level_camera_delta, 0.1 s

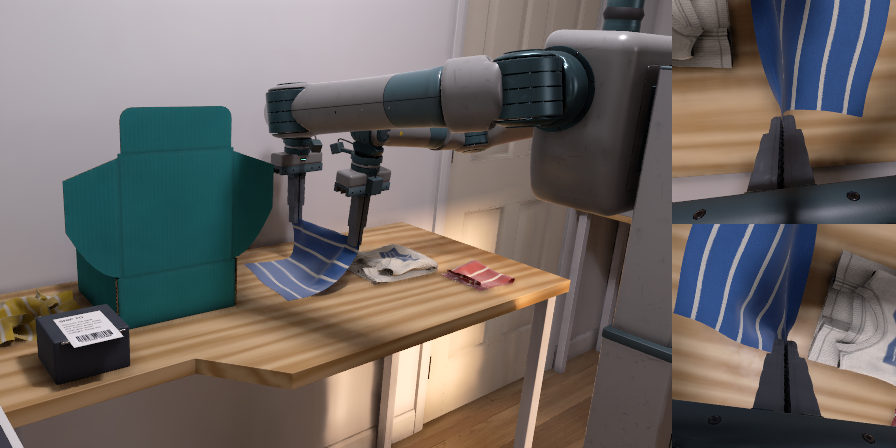R 68 435 1409, -7 99 9, 73 -1 68, 2. L -76 436 1567, 2 100 -1, -74 1 -68, 2. Base. Camera 547, 2 27 96, 100 -6 0

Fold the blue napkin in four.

R520446506499476498501 L491445473499476498502 B500500500
